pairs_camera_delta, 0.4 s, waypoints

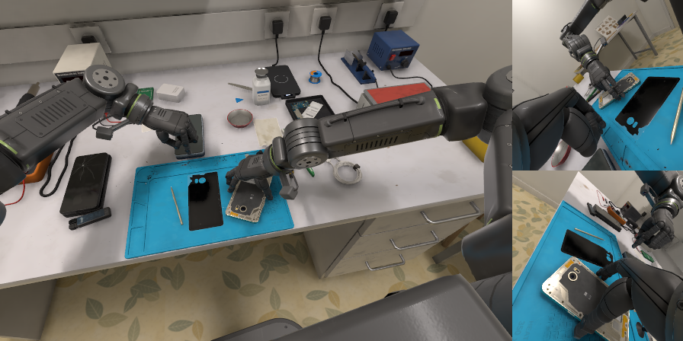R -14 49 573, -1 62 79, -96 -24 17, 81, tips 12 -8 104, 20 86 105, 6 87 105, -9 36 47, -18 35 42. L -157 -47 573, 27 62 74, -96 8 28, 0, tips 17 -37 67, 15 -39 104, 5 -36 62, -8 -34 55, -18 -32 50. Base. Head -17 52. Camera 497, 0 -61 -79

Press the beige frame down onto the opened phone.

R: position x=+0 y=-7 z=-9 thumb thumb_x=+0 thumb_y=+0 thumb_z=+0 index index_x=+0 index_y=-1 index_z=+0 middle middle_x=+0 middle_y=+0 middle_z=+0 ring ring_x=+0 ring_y=-2 ring_z=+5 little little_x=+0 little_y=-2 little_z=+4 | L: position x=+0 y=+0 z=+0 thumb thumb_x=+0 thumb_y=+0 thumb_z=+0 index index_x=+0 index_y=-1 index_z=+1 middle middle_x=+0 middle_y=+0 middle_z=+0 ring ring_x=+0 ring_y=+0 ring_z=+0 little little_x=-1 little_y=+0 little_z=+1 | base forward=+0 left=+0 turn_left=+0.0 | head pan=-0.1 tilt=-0.1
